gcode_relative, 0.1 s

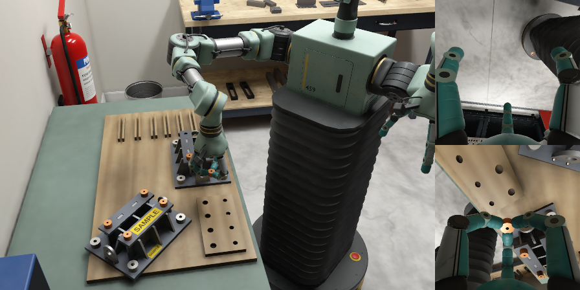R 530 -103 969, 1 0 -100, -18 -98 -1, 16, tips 0 -16 131, 14 7 132, -13 8 132. L 333 361 1186, 0 0 -100, 0 -100 0, 142, tips 0 82 147, 71 -41 147, -71 -41 147. Base. Camera 1208 510 1753, -61 -53 -60, -65 76 -1

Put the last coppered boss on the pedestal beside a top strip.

T1 G91 G1 X-10.9 Y-20.4 Z2.4 A0.0 B0.0 C0.0 S0.9
